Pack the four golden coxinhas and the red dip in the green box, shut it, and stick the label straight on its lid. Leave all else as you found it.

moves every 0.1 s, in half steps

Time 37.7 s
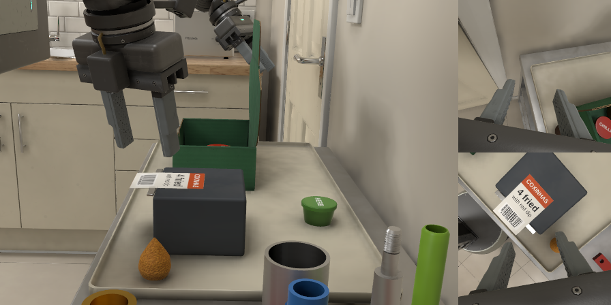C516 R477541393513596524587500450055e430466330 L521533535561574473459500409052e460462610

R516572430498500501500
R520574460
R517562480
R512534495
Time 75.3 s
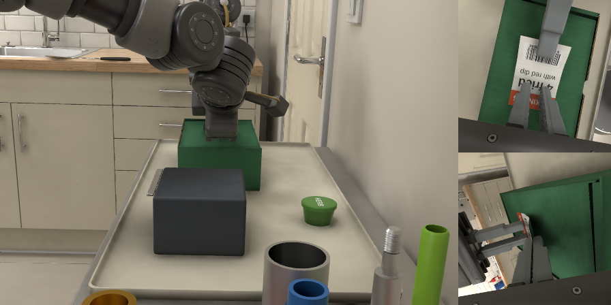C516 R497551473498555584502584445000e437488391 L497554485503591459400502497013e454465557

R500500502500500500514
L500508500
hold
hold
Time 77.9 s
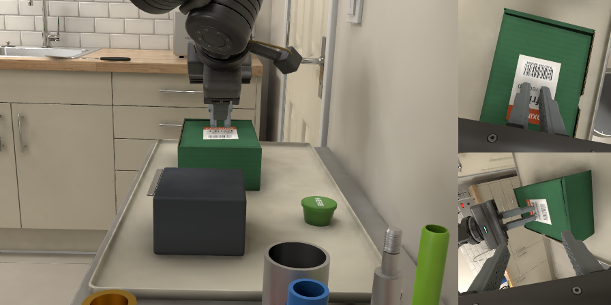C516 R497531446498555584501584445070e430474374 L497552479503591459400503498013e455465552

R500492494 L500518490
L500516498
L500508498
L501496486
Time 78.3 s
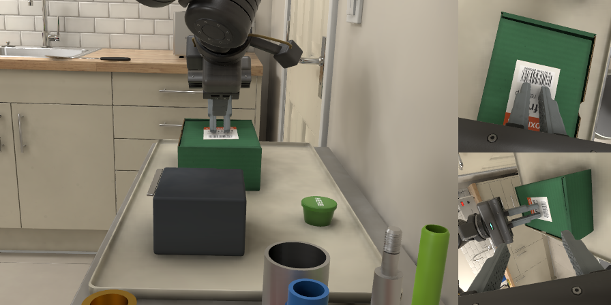C516 R496530446498555584502584445070e430473374 L497554477504591459400503497013e455466550

L500486473
L501488461
L499498465
L500512477
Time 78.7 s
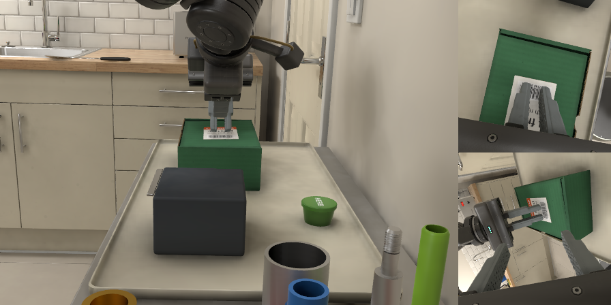C516 R497530445498555584501584445070e430473374 L497552471503591459400503498013e455466545

L499520489
L502516499
L500510500
hold
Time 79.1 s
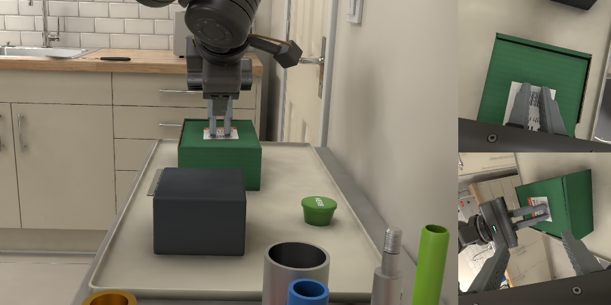C516 R496530446498555584502584445070e430473374 L497554470504591459400503497013e455468543

hold
hold
L499486504
L499460514502500500503
L495438538
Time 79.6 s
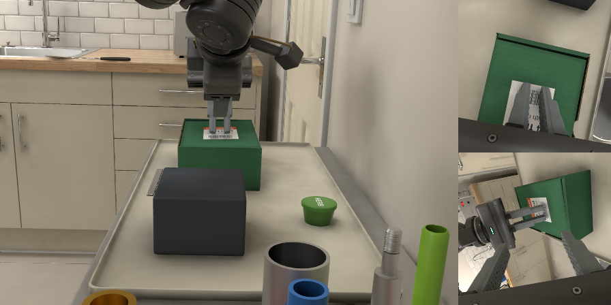C516 R497530445498555584501584445070e430473374 L497551471503591460400503498013e455465545

L488434563500500500518
L482436588
L481440600500500500522
L483444603
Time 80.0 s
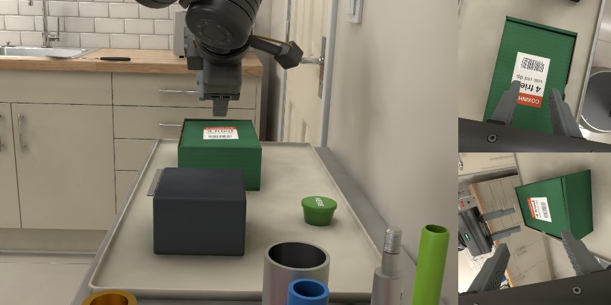C516 R496530446498555584502584445070e430473374 L494539485504591459400503497045e452456560

L483450595500500500535
L485458577
L488470557e476474548
L494482532
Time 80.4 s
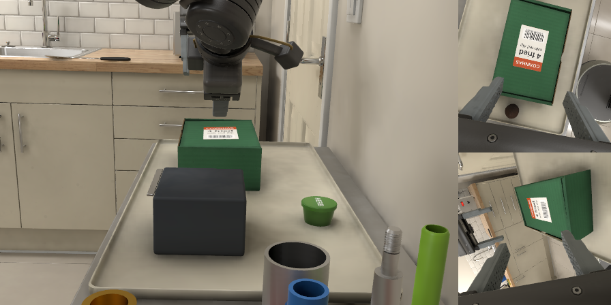C516 R496530446498555584502584445070e430473374 L491531500504591459400503497080e446450574

hold
R500500498 L500500500
hold
hold
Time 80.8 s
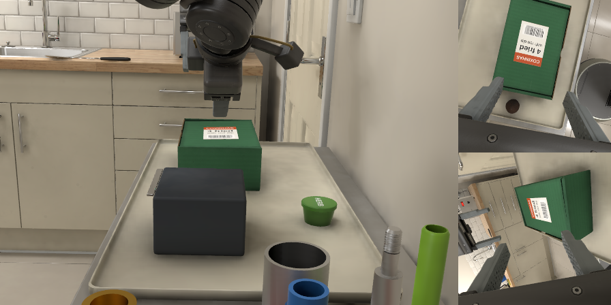C516 R497530445498555584501584445070e430473374 L491530502504591460400503497080e445449575

hold
hold
hold
hold
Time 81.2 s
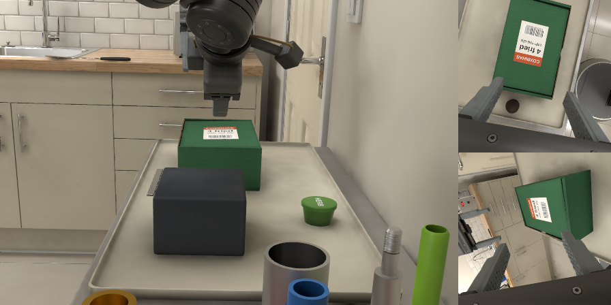C516 R496530445498555584502584445070e430473374 L491530502504591460400503497080e445449575

hold
hold
hold
hold
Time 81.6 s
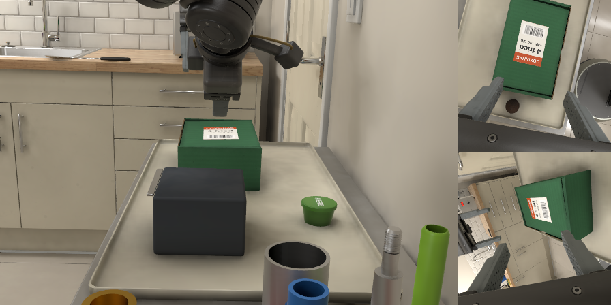C516 R496530445498555584502584445070e430473374 L491530502504591459400503497080e445449575

done
